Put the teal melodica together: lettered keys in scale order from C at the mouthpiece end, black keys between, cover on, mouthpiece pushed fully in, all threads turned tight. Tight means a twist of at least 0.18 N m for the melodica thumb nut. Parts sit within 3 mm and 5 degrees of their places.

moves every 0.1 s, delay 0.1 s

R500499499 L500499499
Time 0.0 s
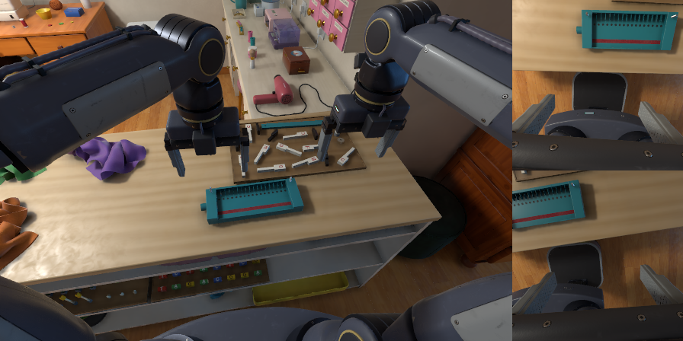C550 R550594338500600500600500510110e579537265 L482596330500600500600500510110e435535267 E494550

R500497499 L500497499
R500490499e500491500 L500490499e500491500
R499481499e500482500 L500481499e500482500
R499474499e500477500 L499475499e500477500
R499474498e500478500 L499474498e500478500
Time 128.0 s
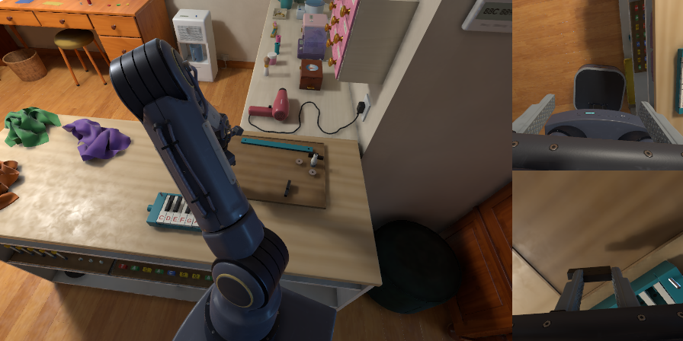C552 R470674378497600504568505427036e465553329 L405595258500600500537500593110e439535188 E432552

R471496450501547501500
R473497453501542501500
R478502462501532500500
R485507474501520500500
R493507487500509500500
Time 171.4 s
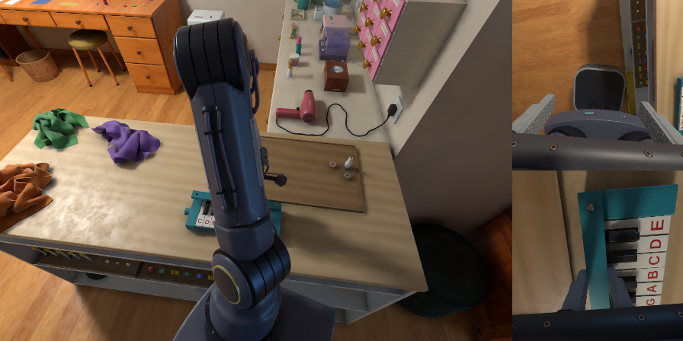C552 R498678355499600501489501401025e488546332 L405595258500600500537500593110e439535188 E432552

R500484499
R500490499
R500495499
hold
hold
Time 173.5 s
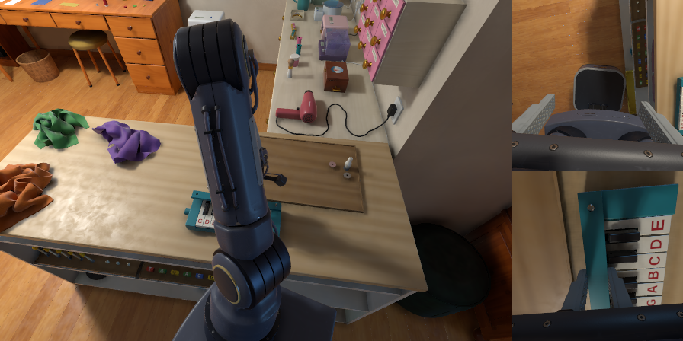C552 R498679356499600501488501401025e488547334 L405595258500600500537500593110e439535188 E432552

R500482499
R500483498
R500490498
hold
hold
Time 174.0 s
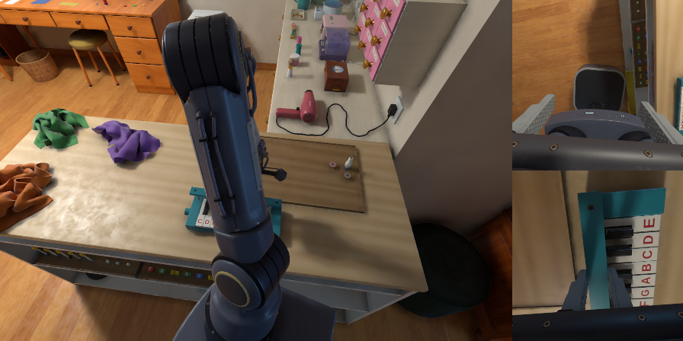C552 R498673355500600501488501401025e487543326 L405595258500600500537500593110e439535188 E432552

hold
R501502500
R501505500
R501506500
R500505499
R500507499
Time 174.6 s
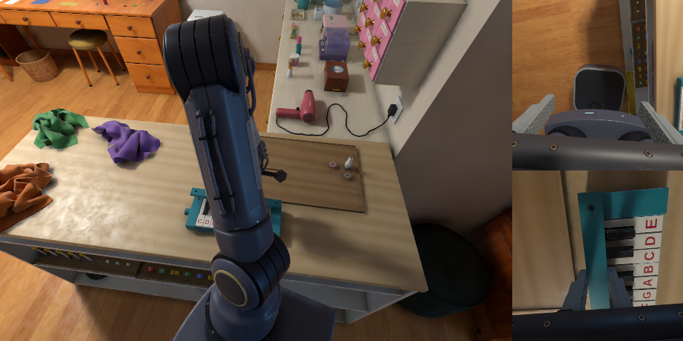C552 R498675355500600500488500401025e487544328 L405595258500600500537500593110e439535188 E432552

R500509499
R500510499
R500509499
R500507499
R500505499
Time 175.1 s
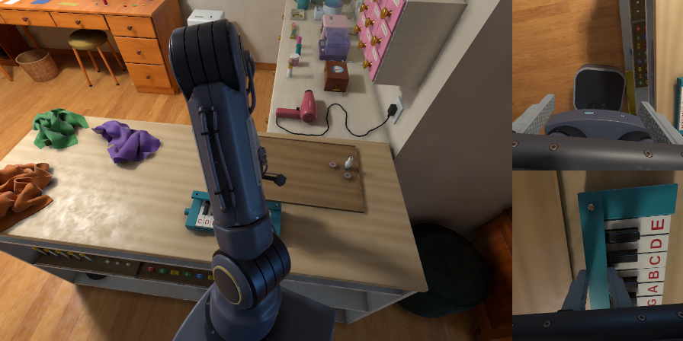C552 R498680355500600500488500401025e487547333 L405595258500600500537500593110e439535188 E432552

R500503499
hold
hold
hold
R499500499501500502510
R499500499501500502507
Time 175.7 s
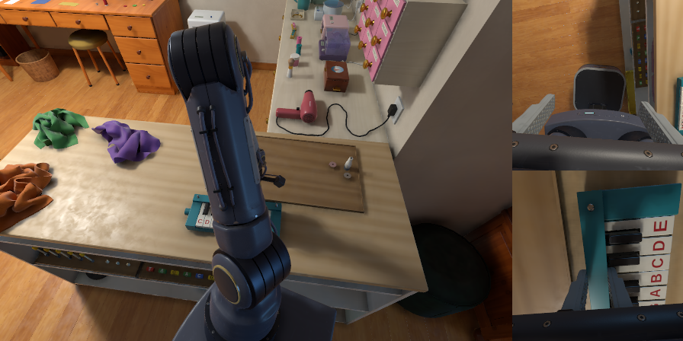C552 R498681355502600500488500401025e486548335 L405595258500600500537500593110e439535188 E432552

hold
hold
hold
R501499499500500501500
hold
